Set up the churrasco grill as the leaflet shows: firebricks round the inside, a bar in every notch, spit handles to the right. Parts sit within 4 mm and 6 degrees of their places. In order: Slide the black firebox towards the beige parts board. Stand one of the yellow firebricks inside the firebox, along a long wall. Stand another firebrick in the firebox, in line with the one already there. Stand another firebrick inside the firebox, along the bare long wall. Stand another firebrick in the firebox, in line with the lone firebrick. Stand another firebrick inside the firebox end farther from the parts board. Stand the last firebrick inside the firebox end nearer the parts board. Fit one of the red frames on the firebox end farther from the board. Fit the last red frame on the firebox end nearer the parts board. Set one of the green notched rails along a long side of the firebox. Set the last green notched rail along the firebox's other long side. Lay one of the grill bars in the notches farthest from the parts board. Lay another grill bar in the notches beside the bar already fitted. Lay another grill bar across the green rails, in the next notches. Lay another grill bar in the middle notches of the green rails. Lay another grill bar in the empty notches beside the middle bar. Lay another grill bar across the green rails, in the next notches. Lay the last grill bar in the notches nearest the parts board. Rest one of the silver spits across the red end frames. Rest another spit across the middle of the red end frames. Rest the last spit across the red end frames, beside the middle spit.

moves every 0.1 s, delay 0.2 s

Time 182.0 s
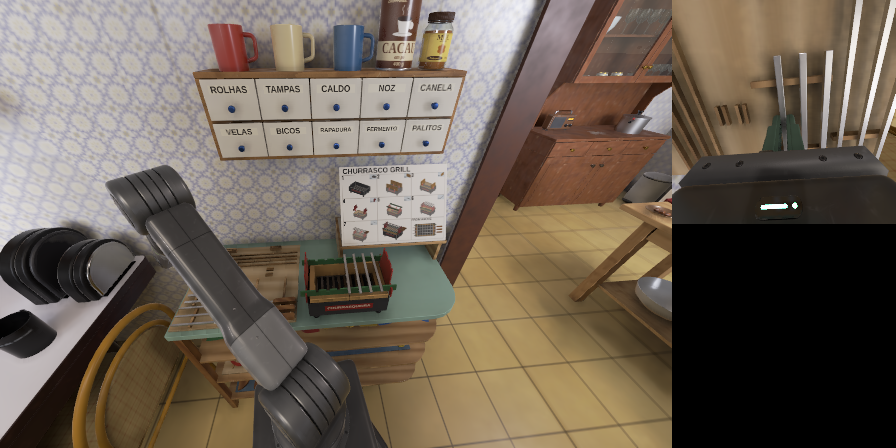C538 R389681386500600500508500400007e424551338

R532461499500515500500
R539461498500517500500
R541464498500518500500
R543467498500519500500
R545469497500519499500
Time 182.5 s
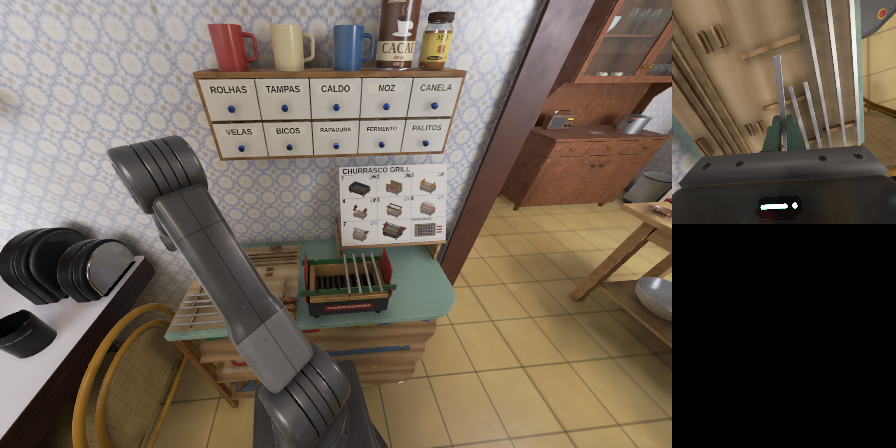C538 R405661386499600500480500402007e440535332

R546471497500518499500
R547472497500518500500
R549474496500519500500
R550475496500519499500
R550478496500518499500
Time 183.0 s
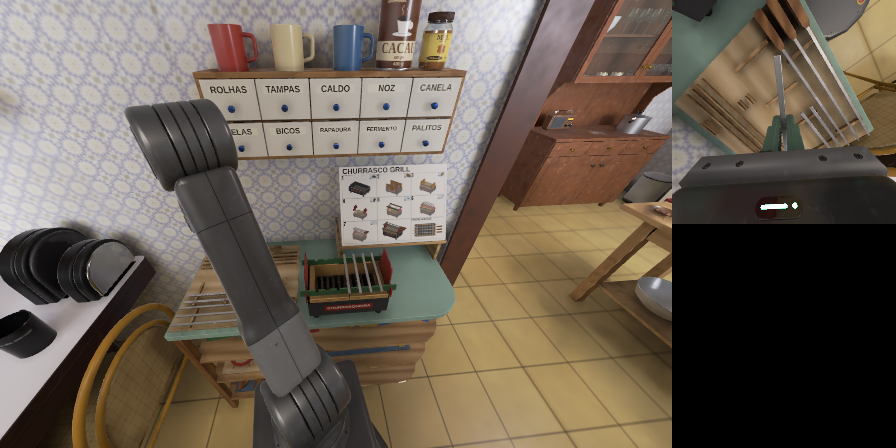C538 R433644385500600500444500417007e459522324

R550480496500518500500
R551482496500518500500
R552484496500518499500
R552487496500519499500
R552490496500519500500
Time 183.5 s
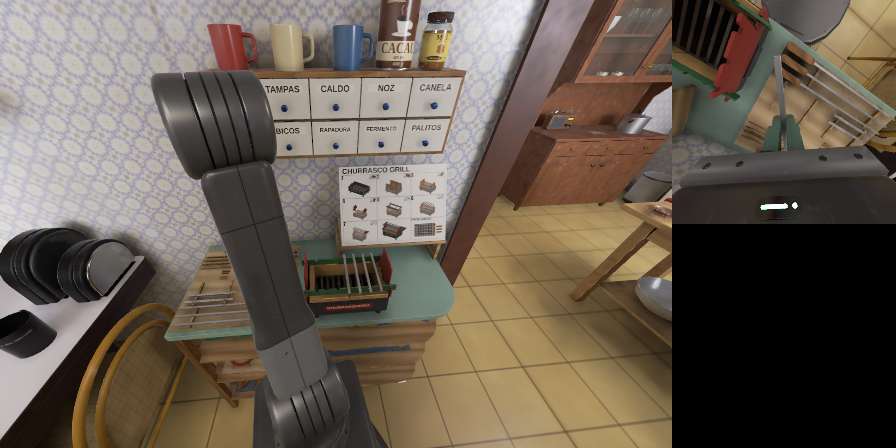C538 R458635383500600501421500439007e475515315

R552494496500518500500
R552498496499518499500
R552505497500518499500
R551512497500518499500
R546522496500516499500
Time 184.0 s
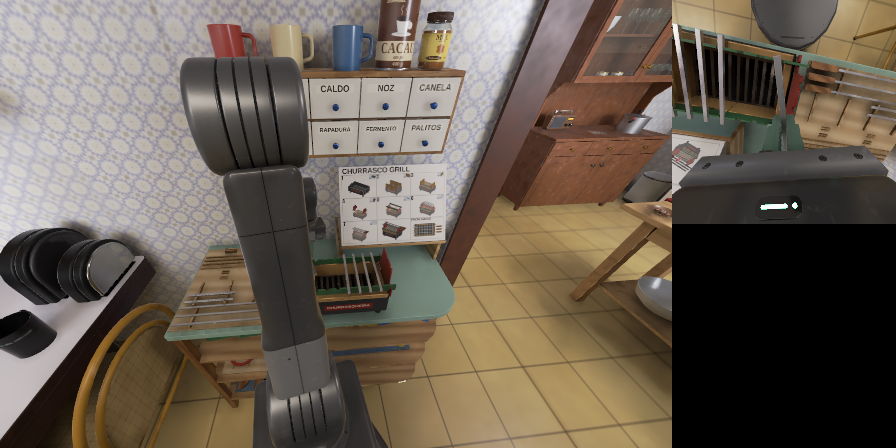C538 R490634381499600500403499474007e485513312

R538530498500514499500
R524531499500509499500
R511525500500504499500
R503514499
hold
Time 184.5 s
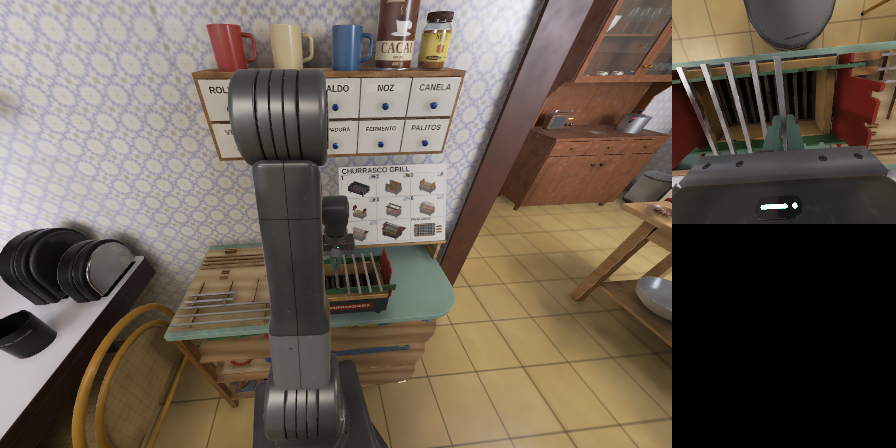C538 R504647380500600500400500492007e489516324

hold
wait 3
R499500500
hold
hold
hold
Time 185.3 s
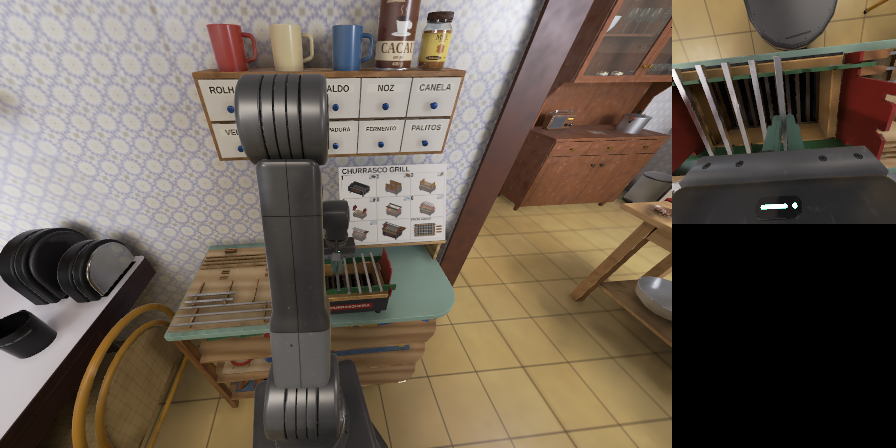C538 R504648380500600500400500492007e489517325

R500504500
R500508499500500501500
R500509499
R500508499
R500505499
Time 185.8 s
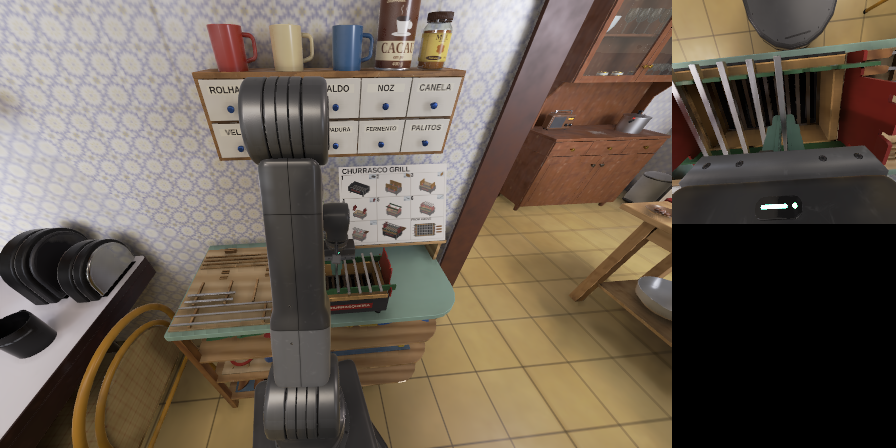C538 R504651380500600500400500492007e489518328

hold
hold
R500500500501500500515
R500500500501500500511
hold
hold
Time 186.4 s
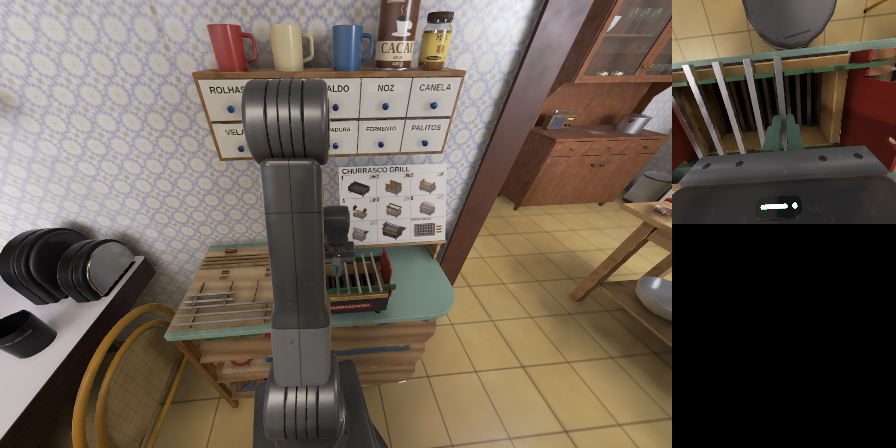C538 R504653380500600500400500492008e489518329

R500499499500500500500
hold
R499493499
R499482499
R493470499500497500500
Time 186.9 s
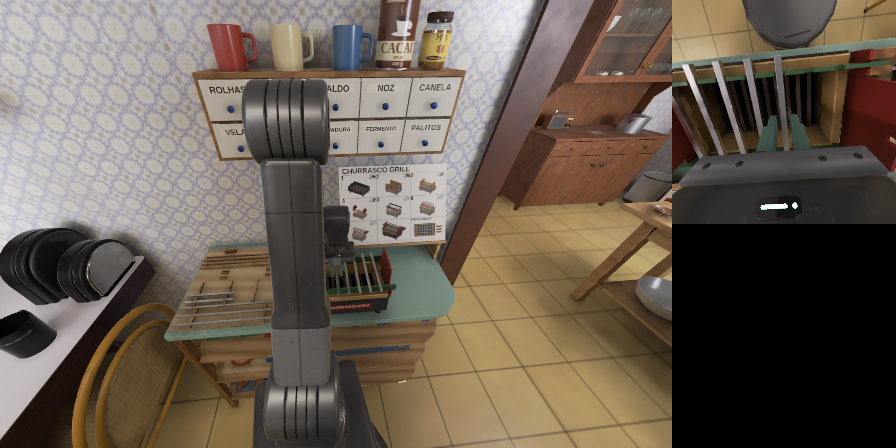C538 R504651380500600500400500492018e489518328

R482461499500492500500
R469462499500487500500
R459471500500484500500
R453483500500482500500
R451492500500481500500
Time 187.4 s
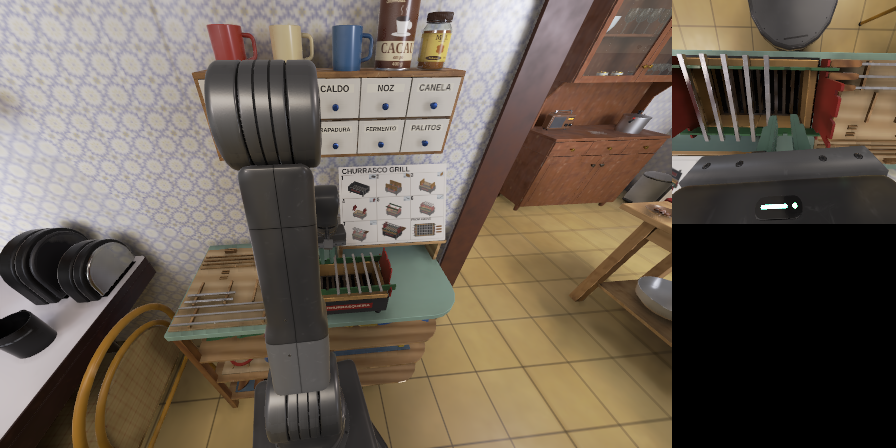C538 R491634381500600501403500474018e486513312

R451498500500481500500
R450503499499482500500
R449507499499482501500
R449510499500481501500
R450514499500481501500
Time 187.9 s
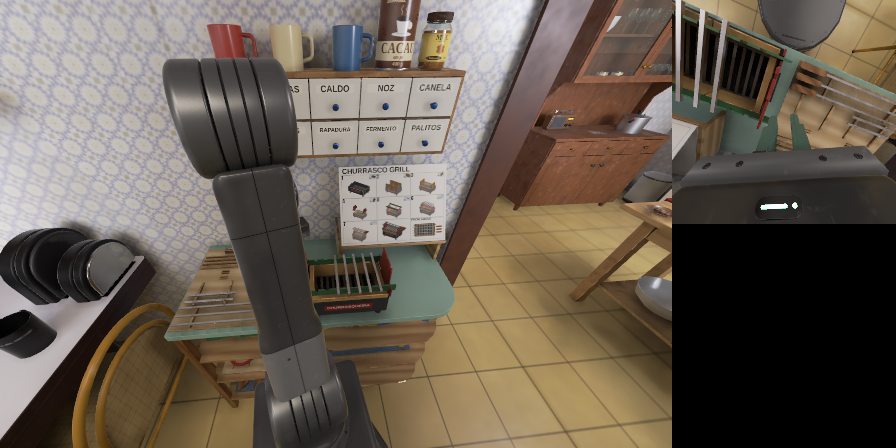C538 R464633380500600500418500442018e478513312

R450516499500481501500
R449518500500481501500
R449520499500481500500
R450522499500482500500
R452524500500482501500
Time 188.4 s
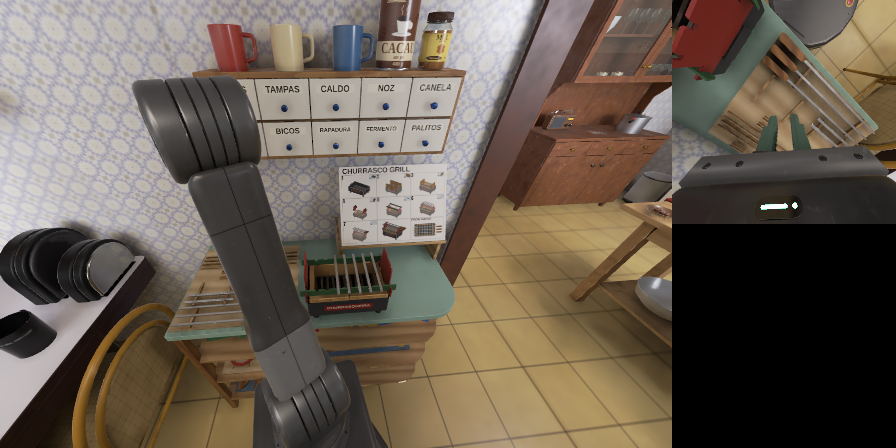C538 R433643380501600500447501415018e463519319

R453526500500481501500
R453527499500481501500
R453528499500481501500
R455529499500482501500
R457530499500482501500
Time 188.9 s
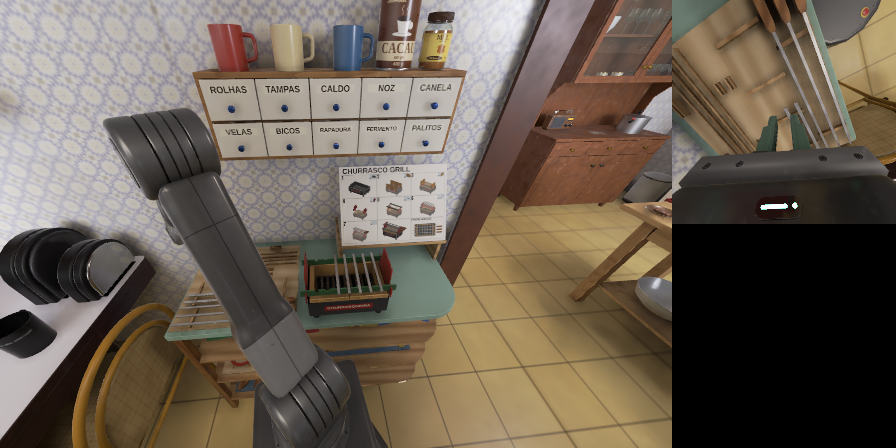C538 R407658380500600500481500402018e444529327

R459531500500482501500
R466529500500484501500
R477524500501489500500
R488515499501494500500
R496506499
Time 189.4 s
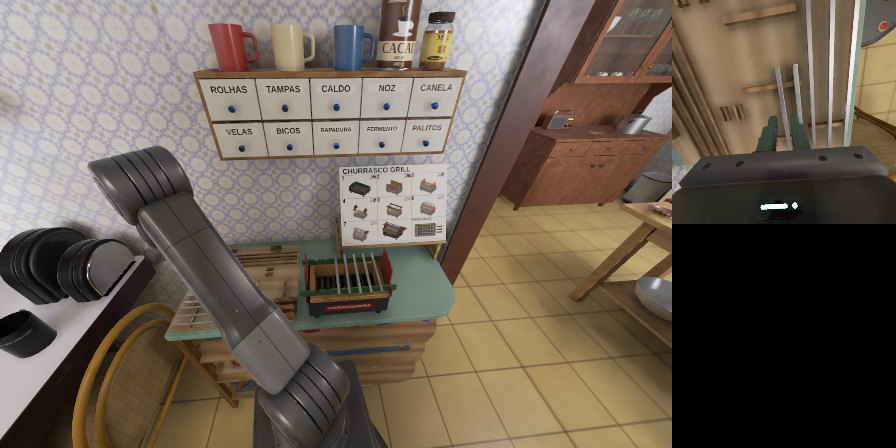C538 R390672380501600500507500400018e428543332

hold
R501499500500500501500
hold
hold
hold
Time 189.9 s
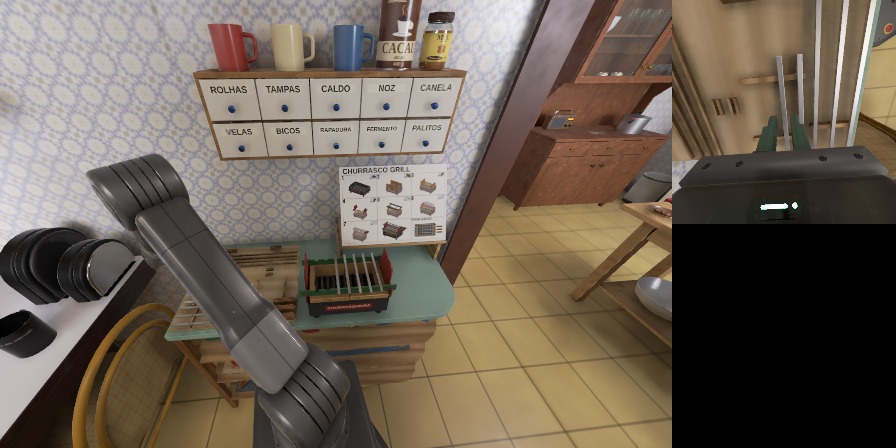C538 R388674380500600500509500400018e426545332

R502499499
R503498499
hold
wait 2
R500510499
R500521499
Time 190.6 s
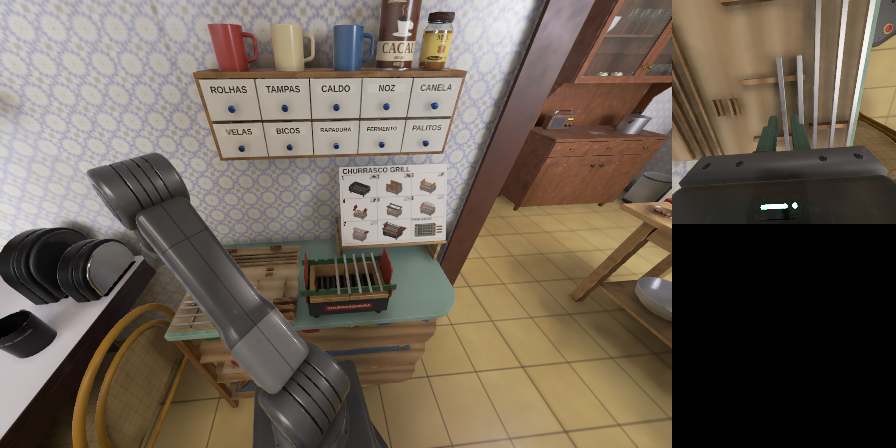C538 R388674380500600500509500400018e426544332

R501521499
R501514499
R502507499
hold
hold
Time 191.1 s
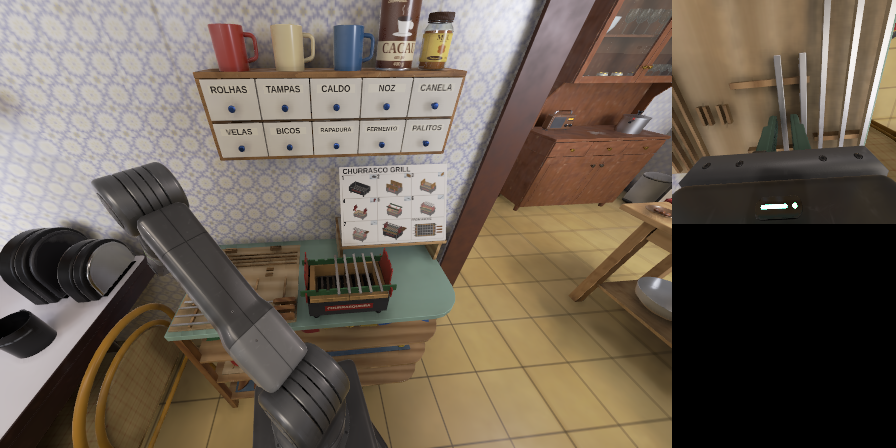C538 R389682380500600500509500400018e423550335

R501499500500500500482
hold
hold
R501499499
hold
hold
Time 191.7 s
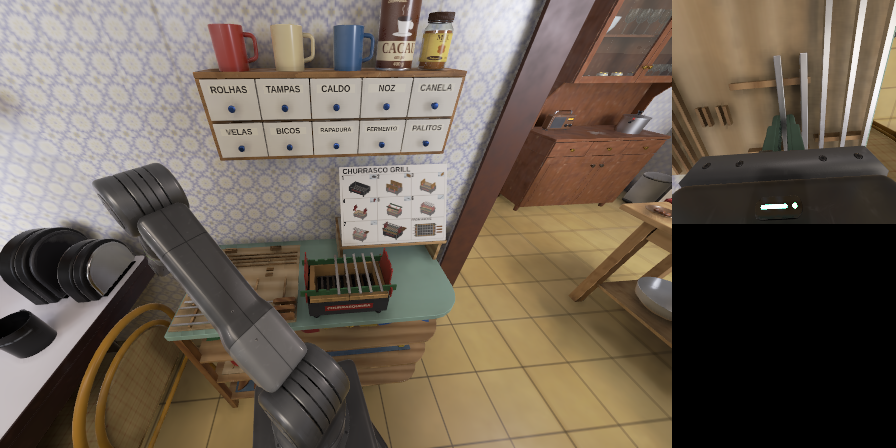C538 R389682380500600500509500400007e423550335

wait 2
R505488500500502500500
R510476500500505500500
R522467501500511500500
R533463502500516500500
R540463502500518500500
R543466501500518500500
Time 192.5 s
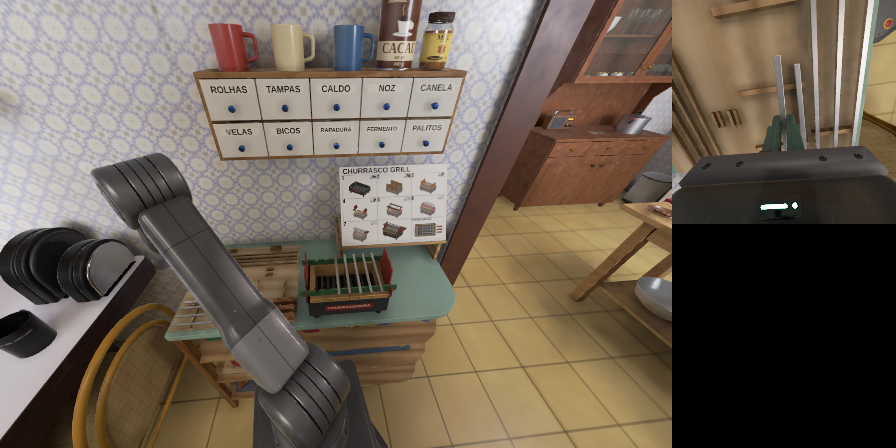C538 R395672380500600500497500400007e433540332

R544468501500518500500
R545469501500518500500
R546471500500519500500
R547472500500519499500
R548474500499518499500
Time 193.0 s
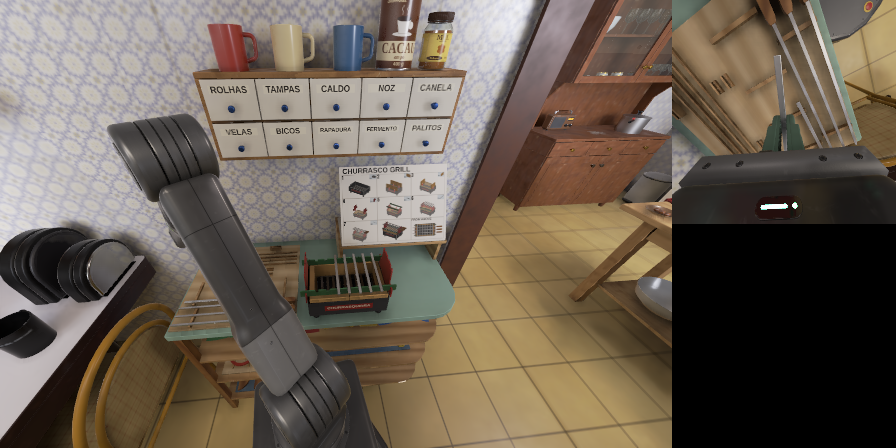C538 R419654381499600501463500407007e452525326

R548475500500518500500
R548476500500518500500
R549478499500518499500
R549481499500519499500
R548482499500519500500
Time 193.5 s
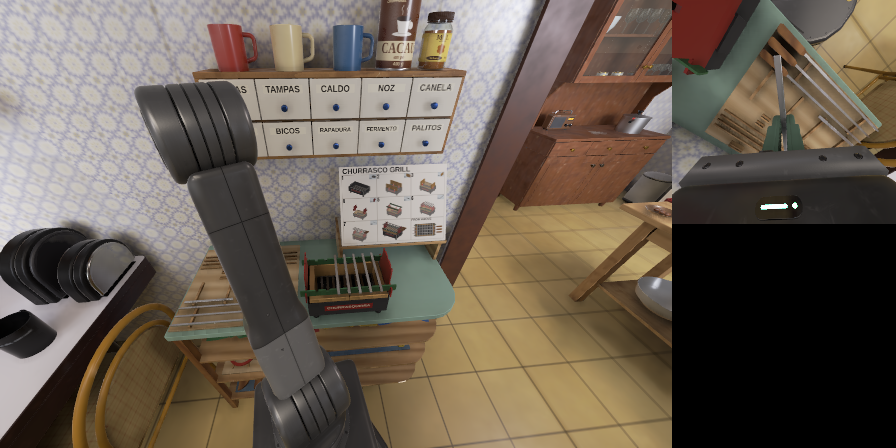C538 R445640382499600500432500426007e470517318

R547485498500518500500
R547488498500518499500
R546492498500518499500
R545496498500519499500
R543503498500519499500
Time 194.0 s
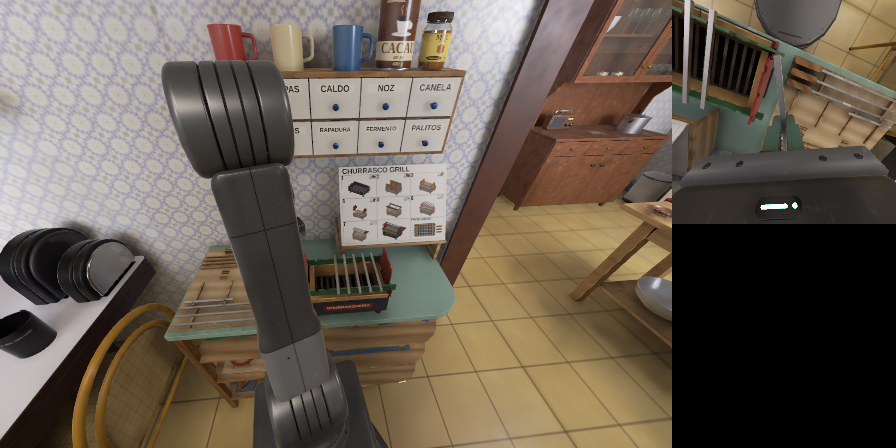C538 R471632381499600500411499455007e481513311

R541512497500518499500
R535524497500516500500
R527534498500513500500
R516533499500508499500
R507525499
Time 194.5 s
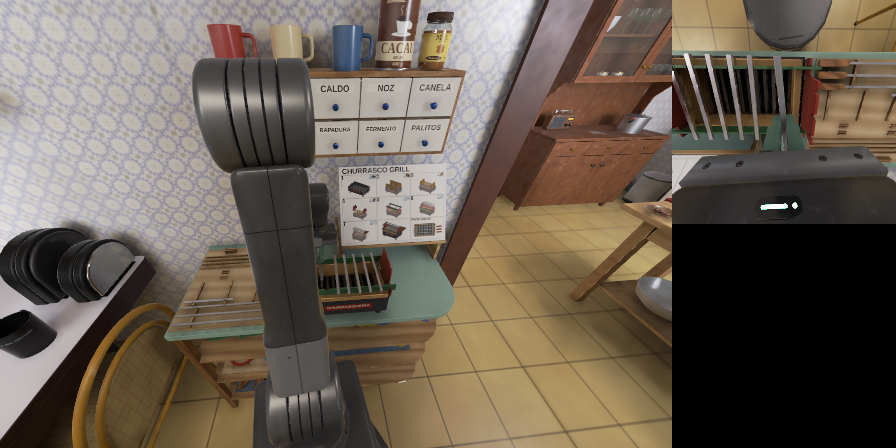C538 R492639380499600500401499487007e486514318

R502513499
hold
hold
hold
R500500499500501500500
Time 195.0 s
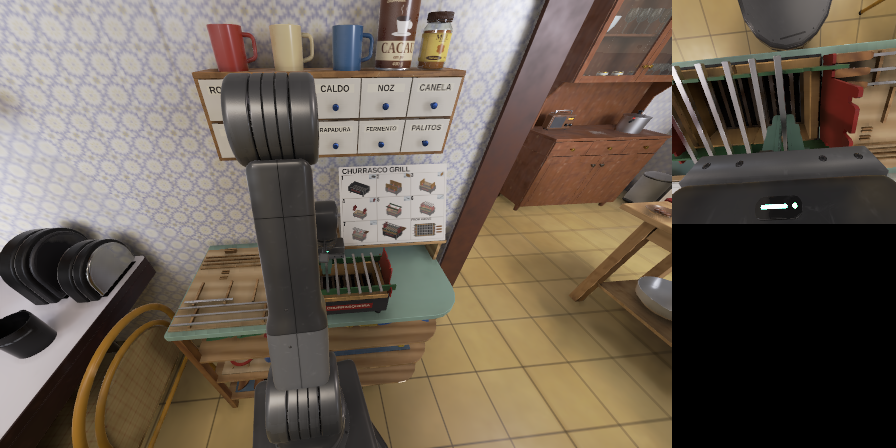C538 R496648380500600500400500491007e486516324

R499502499
R499507499
R499510499
R500509500
R500506500
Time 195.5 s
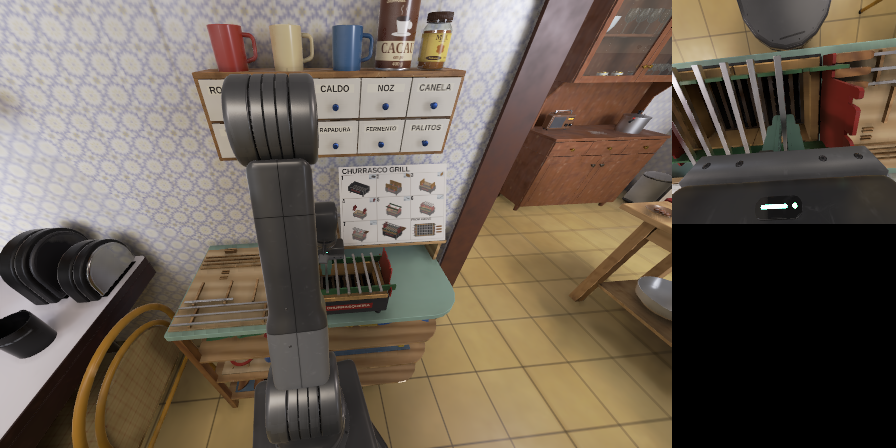C538 R495651379500600500400500492007e485517326

hold
hold
R500501499500500500514
R500501499500500500511
hold
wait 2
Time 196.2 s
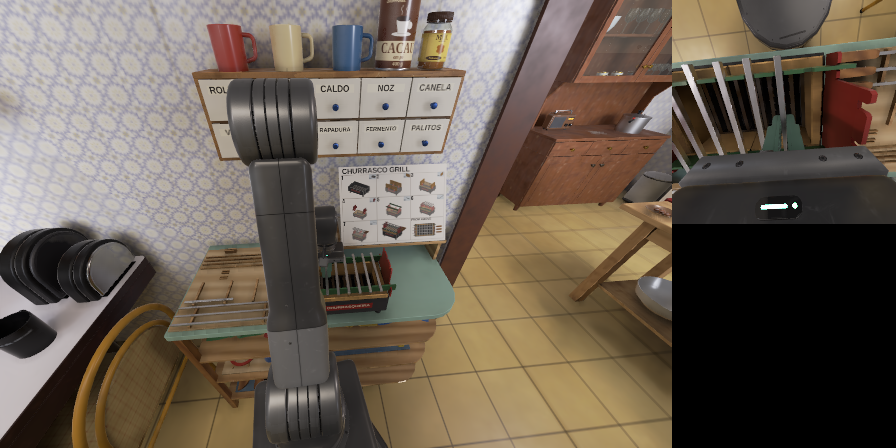C538 R495653380500600500400500492007e485518328

R500499499
R500497499
R499487499
R498475499500499500500
R491463498500495500500
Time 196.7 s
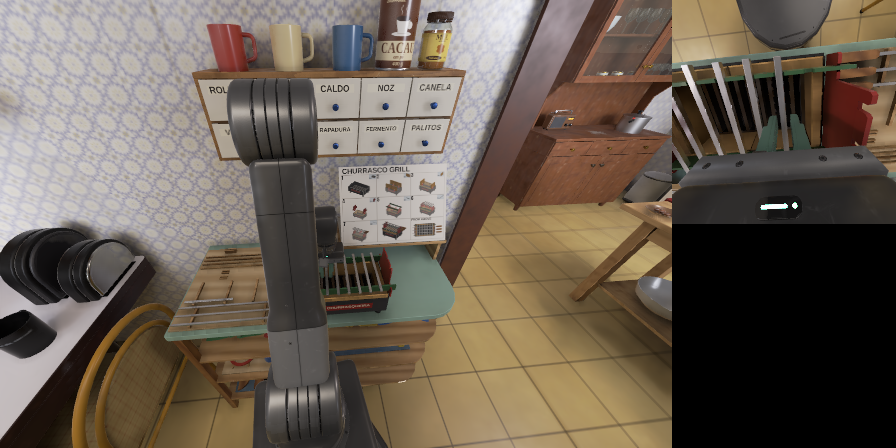C538 R495651379500600500400500492018e485517326

R483457498500491500500
R473463498500486500500
R465474498500483500500
R460486498500482500500
R459495497500481500500
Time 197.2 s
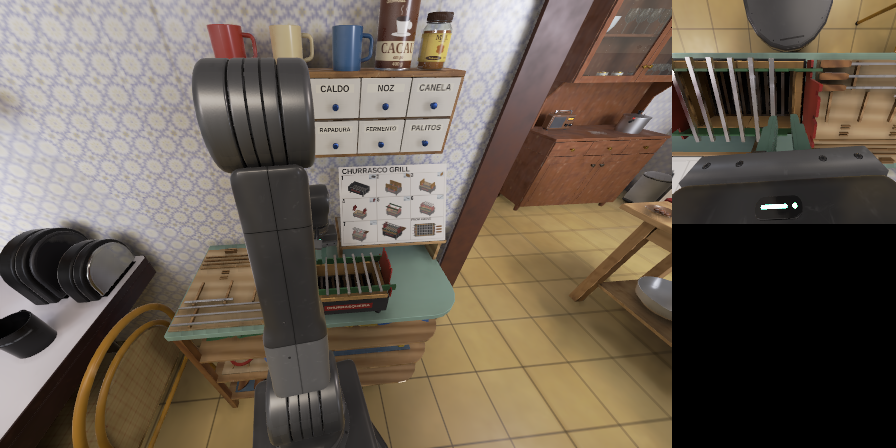C538 R486633379500600500403500475018e484512309

R458501497500481501500
R456505497500481501500
R455509497500481501500
R454513497500481500500
R454516497500482500500
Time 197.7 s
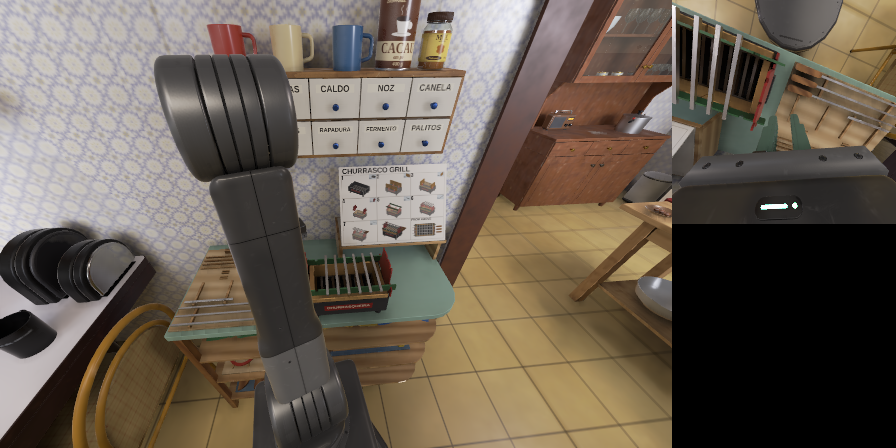C538 R462632378500600501418501443018e477513310

R453517497500482501500
R453519497500481501500
R453522497500481501500
R453524497500481501500
R453525496500481501500
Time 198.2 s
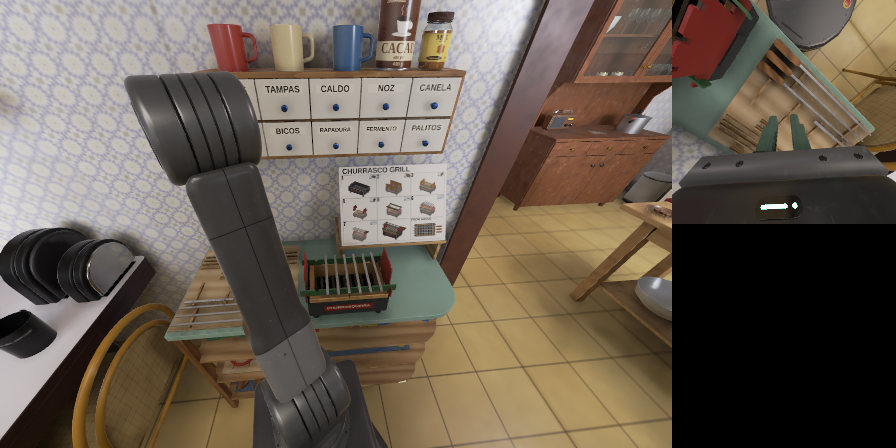C538 R437642376501600501444501417018e463518317

R454526497500482500500
R454527497500482500500
R455528497500481501500
R456529497500481501500
R457531498500482501500
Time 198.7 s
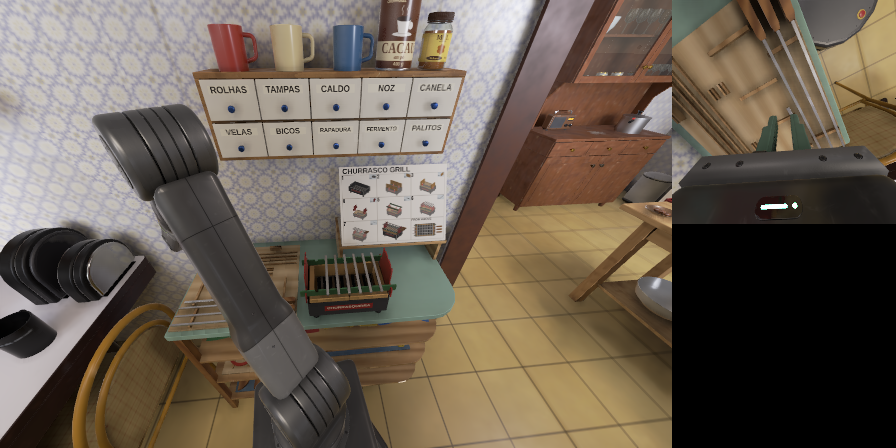C538 R411656374501600500476500403018e443529324

R460531498500483501500
R471526498500486501500
R483519498500491501500
R493510499500496501500
hold
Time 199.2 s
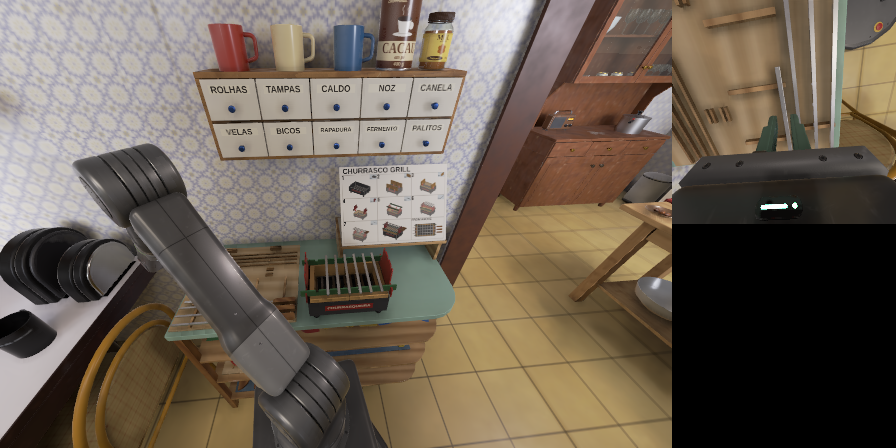C538 R390672373500600500507500400018e427542328

hold
hold
R501510499
R502519499
R502520499
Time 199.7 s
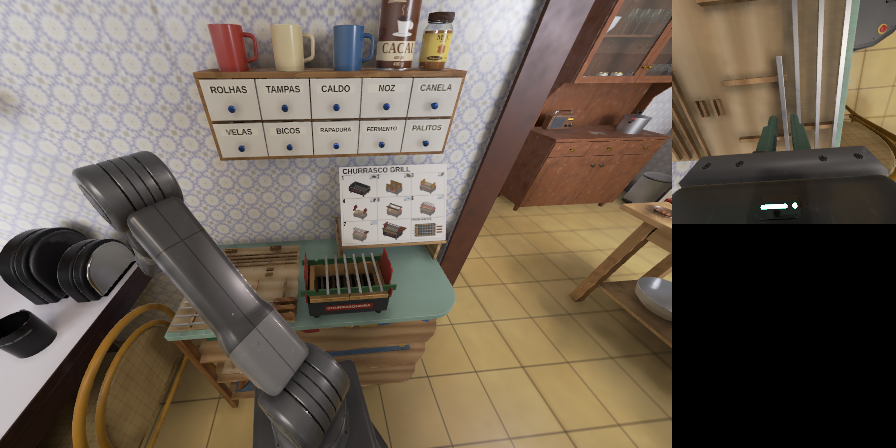C538 R389675373500600500509500400018e425543329

R501514500
R501507499
hold
hold
R501499500501500500482
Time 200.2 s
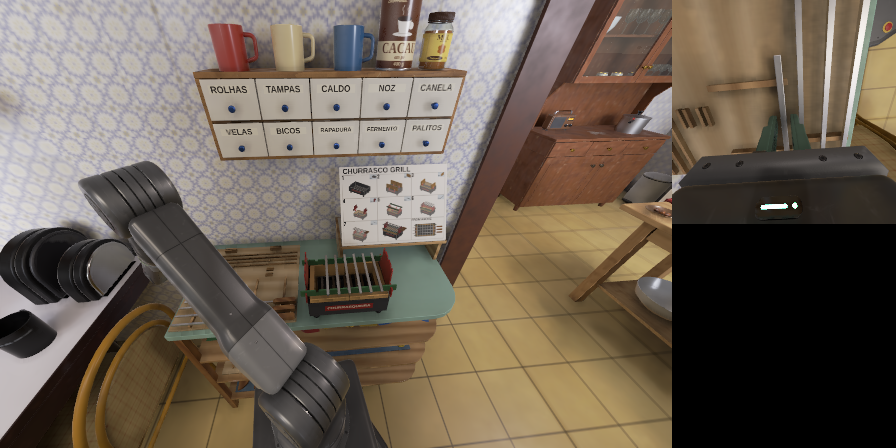C538 R389682373500600500509500400018e423548331

hold
R501499499500500500500
hold
hold
hold
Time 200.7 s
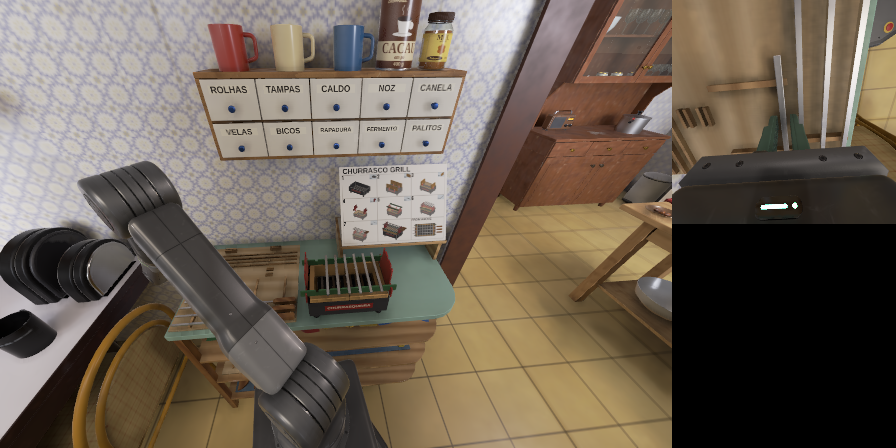C538 R389682373500600500509500400007e422548331

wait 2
R502487500500501500500
R504474500500502500500
R510461501500506500500
R518454502500511500500
R527454504500515500500
